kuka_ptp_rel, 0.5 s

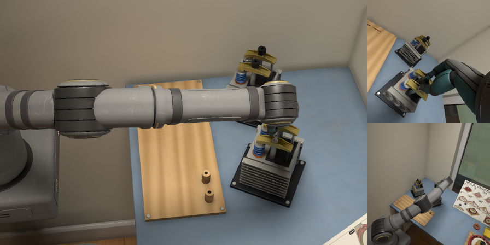R joints 35 61 50 53 -8 64 -69, 622 -17 184, 0 1 -100, 48 88 0, 5, tips 13 28 104, 14 52 105, 5 38 52. Torso joints 580. Base. Camera 355 -720 1071, 8 64 -77, 99 -12 0

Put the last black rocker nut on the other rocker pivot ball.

PTP_REL {A1 -0.72, A2 0.98, A3 -0.40, A4 -2.58, A5 -0.08, A6 1.04, A7 0.04}
GRIP(0.0)
